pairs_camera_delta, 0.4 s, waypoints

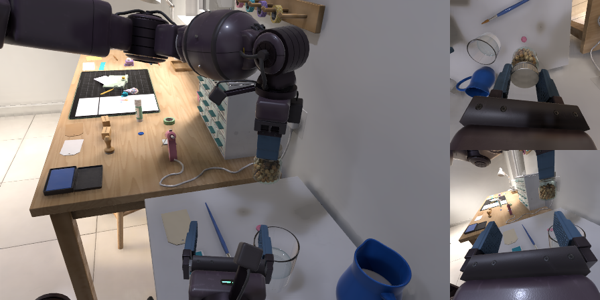R 5 131 473, 3 -63 78, 100 6 1, 94. L 83 -10 588, -3 85 53, 22 -51 83, 46. Camera 507, 5 -85 -52

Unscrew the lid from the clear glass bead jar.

R: position x=+0 y=+0 z=+0 | L: position x=-71 y=+67 z=-96 rotation rx=-0.9 ry=+12.1 rz=+7.7 grip=-10
